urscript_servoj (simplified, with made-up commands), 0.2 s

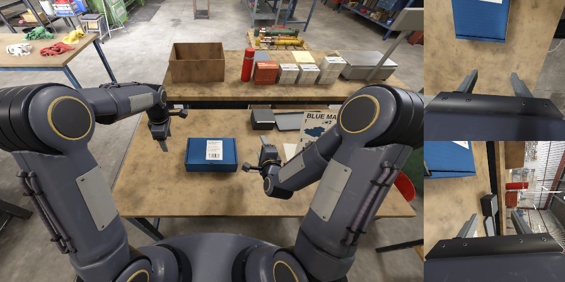R joints -10 33 -14 142 3 -67 -103, 486 -206 181, 95 -2 -31, 31 0 95, 70. L joints -23 32 -21 91 -11 61 -80, 496 183 201, 0 0 -100, -100 1 0, 70. Torso joints 528. Base. Head 0 50. Camera 50 0 737, 64 0 -77, 0 -100 0
right: servoj([-0.1798, 0.5830, -0.2512, 2.4751, 0.0591, -1.1723, -1.8049])
right: rq_move(92)
left: servoj([-0.4094, 0.5547, -0.3626, 1.5810, -0.1847, 1.0726, -1.3978])
left: rq_move(92)
set_torso([0.528])
set_base([0.000, 0.000, 0.0000])
set_head([-0.0017, 0.8732])

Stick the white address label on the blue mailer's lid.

halt
